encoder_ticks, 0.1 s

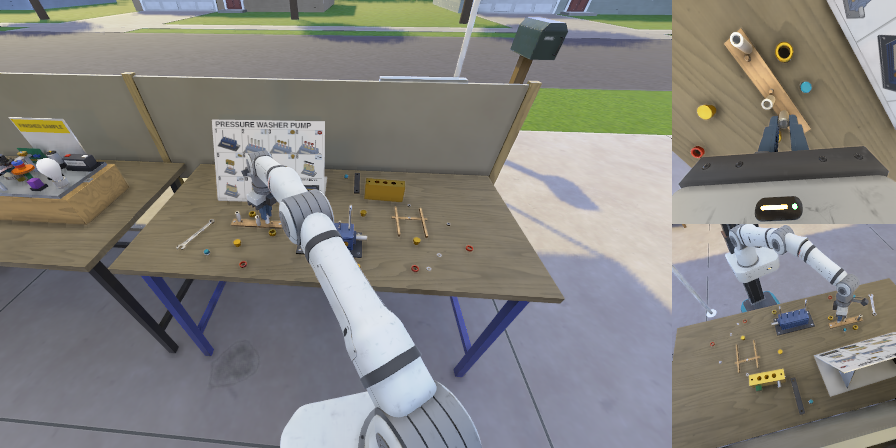R joints -18 69 36 4 69 -28, 798 251 58, 8 9 -99, 71 -71 0, 14. Torso joints 465. Base. Camera 6 135 703, 73 -13 -67, -18 -98 0
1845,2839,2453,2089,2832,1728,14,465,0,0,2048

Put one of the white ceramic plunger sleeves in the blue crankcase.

1852,2783,2491,2090,2848,1704,0,465,0,0,2048
